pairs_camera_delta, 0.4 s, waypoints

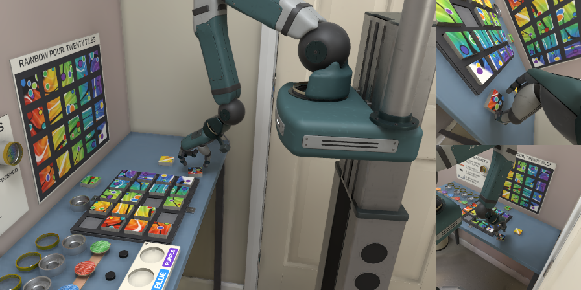R -72 57 1207, 2 72 70, -99 -8 11, 32, tips 15 14 124, 15 79 126, 7 43 74. Base. Camera 593, 2 -91 -41

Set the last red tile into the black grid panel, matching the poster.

position x=+0 y=-5 z=+1 rotation rx=-21.0 ry=+23.7 rz=+20.1 thumb thumb_x=+0 thumb_y=+0 thumb_z=+0 index index_x=+0 index_y=+1 index_z=+0 | base forward=+1 left=+0 turn_left=+0.0
